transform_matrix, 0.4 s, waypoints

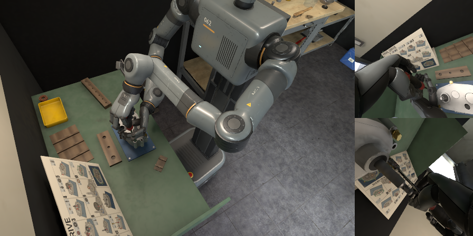R 538 -32 1054, 99 -16 0, 16 98 -15, 3, tips 17 37 124, 24 56 125, 6 57 124, -13 57 121. L 513 -36 1135, -13 2 -99, -95 -30 11, 51, tips 17 -13 124, 27 -81 125, 6 -81 125, -13 -41 67. Base. Camera 698 393 1807, -42 -39 -82, -77 62 10
right matrix: -0.023 0.159 0.987 0.538 -0.147 0.976 -0.161 -0.032 -0.989 -0.149 0.001 1.054; gripper: 0.003; thumb: 0.017 0.037 0.124; index: 0.024 0.056 0.125; middle: 0.006 0.057 0.124; ring: -0.013 0.057 0.121
left matrix: 0.298 -0.946 -0.128 0.513 -0.953 -0.303 0.023 -0.036 -0.061 0.115 -0.992 1.135; gripper: 0.051; thumb: 0.017 -0.013 0.124; index: 0.027 -0.081 0.125; middle: 0.006 -0.081 0.125; ring: -0.013 -0.041 0.067
base: 0.000 0.000 0.000

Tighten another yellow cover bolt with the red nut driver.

right matrix: -0.023 0.159 0.987 0.538 -0.147 0.976 -0.161 -0.031 -0.989 -0.149 0.001 1.054; ring: -0.014 0.057 0.121
left matrix: 0.297 -0.946 -0.128 0.521 -0.953 -0.303 0.024 -0.037 -0.061 0.115 -0.992 1.194; index: 0.026 -0.080 0.125; ring: -0.013 -0.041 0.066
